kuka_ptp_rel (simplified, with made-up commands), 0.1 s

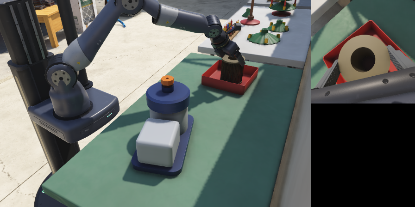R joints -49 54 54 21 37 147, 496 576 113, 22 58 -78, 93 -36 0, 98. Torso joints 412. Camera 903 -472 605, -54 64 -55, 79 61 -6

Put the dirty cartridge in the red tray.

GRIP(109.7)
